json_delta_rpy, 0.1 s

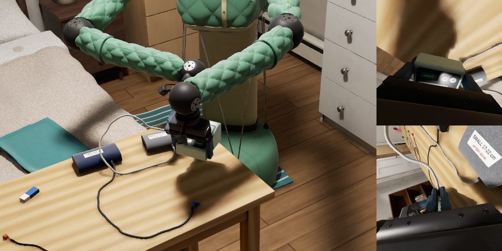R 946 31 908, 85 -17 -49, -49 6 -87, 8. L 1020 125 896, -21 1 -98, -20 -98 3, 96. Camera 2390 515 1931, -80 -23 -55, -25 97 -5

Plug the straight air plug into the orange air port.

{"right": {"position": {"x": 0.7, "y": 3.6, "z": -0.5}, "grip": 0.00}, "left": {"position": {"x": 0.1, "y": 0.8, "z": -0.3}, "grip": 0.78}}
